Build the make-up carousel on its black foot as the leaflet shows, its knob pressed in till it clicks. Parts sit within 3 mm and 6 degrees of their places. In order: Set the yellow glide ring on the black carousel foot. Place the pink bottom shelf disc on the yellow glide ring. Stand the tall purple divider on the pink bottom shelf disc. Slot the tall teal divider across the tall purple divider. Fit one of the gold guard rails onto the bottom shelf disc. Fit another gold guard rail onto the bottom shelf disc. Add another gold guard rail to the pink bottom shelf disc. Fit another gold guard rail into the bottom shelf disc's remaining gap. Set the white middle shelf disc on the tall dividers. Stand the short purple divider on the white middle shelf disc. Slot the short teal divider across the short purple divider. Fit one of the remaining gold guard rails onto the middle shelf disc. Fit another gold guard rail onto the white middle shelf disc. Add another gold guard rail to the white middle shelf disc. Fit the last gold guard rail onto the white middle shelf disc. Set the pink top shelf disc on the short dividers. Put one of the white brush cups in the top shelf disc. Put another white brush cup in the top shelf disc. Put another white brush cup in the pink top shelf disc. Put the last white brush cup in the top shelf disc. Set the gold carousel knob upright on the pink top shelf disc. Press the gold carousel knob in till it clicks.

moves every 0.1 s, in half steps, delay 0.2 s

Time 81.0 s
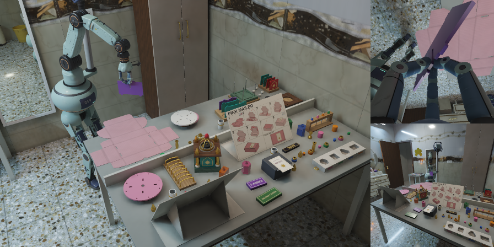C533 R398741735500600500479499402001t500489646i507504644m494504645e329647777

B504473472
B505470469
B505468466
B505467464
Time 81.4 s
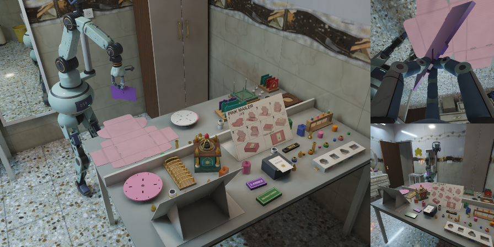C533 R388741718500600500472500404001t500489646i506504644m494504645e322647765

B505465462
B506464461
B506462460
B506461459
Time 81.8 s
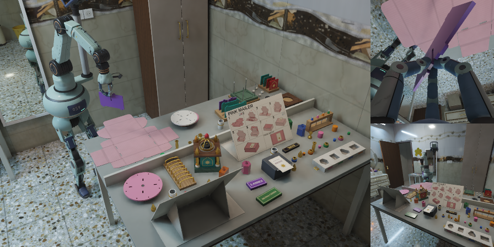C533 R372741694500600500462500408001t500489646i506504644m494504645e311647748

B506462460
B506462460
B505463461
B505463460
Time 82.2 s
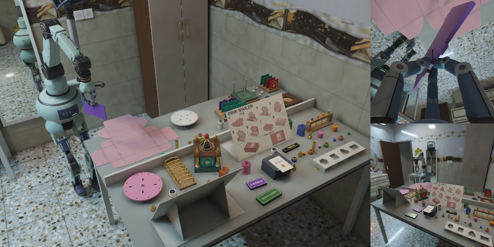C533 R350741669500600500450500413001t500489646i506504644m494504645e297647731

B505465462
B506466463
B505468466
B505470468
